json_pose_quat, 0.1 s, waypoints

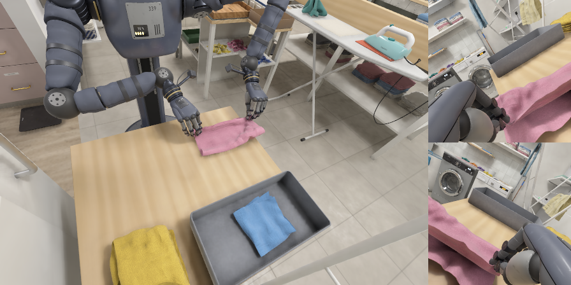R 489 60 848, 38 24 -89, 91 9 41, 0, tips 12 47 122, 21 47 125, 5 52 128, -12 47 122, -27 49 109. L 489 289 847, 37 -22 -90, -91 9 -40, 0, tips 12 -46 122, 22 -49 125, 4 -51 128, -13 -47 122, -28 -49 109. Base. Camera 926 -160 1389, -52 36 -77, 44 89 12
{"right": {"position": [0.489, 0.060, 0.848], "rotation": [0.063, 0.639, 0.734, 0.221], "gripper": 0.000, "thumb": [0.012, 0.047, 0.122], "index": [0.021, 0.047, 0.125], "middle": [0.005, 0.052, 0.128], "ring": [-0.012, 0.047, 0.122], "little": [-0.027, 0.049, 0.109]}, "left": {"position": [0.489, 0.289, 0.847], "rotation": [0.068, -0.642, 0.734, -0.213], "gripper": 0.000, "thumb": [0.012, -0.046, 0.122], "index": [0.022, -0.049, 0.125], "middle": [0.004, -0.051, 0.128], "ring": [-0.013, -0.047, 0.122], "little": [-0.028, -0.049, 0.109]}, "base": [0.000, 0.000, 0.000]}

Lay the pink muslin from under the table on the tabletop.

{"right": {"position": [0.482, 0.059, 0.834], "rotation": [0.073, 0.637, 0.732, 0.233], "thumb": [0.021, 0.081, 0.101], "index": [0.018, 0.025, 0.113], "middle": [0.005, 0.035, 0.118], "ring": [-0.012, 0.048, 0.122]}, "left": {"position": [0.481, 0.290, 0.833], "rotation": [0.079, -0.639, 0.731, -0.226], "gripper": 0.001, "thumb": [0.021, -0.080, 0.102], "index": [0.018, -0.025, 0.113], "middle": [0.005, -0.035, 0.118]}}
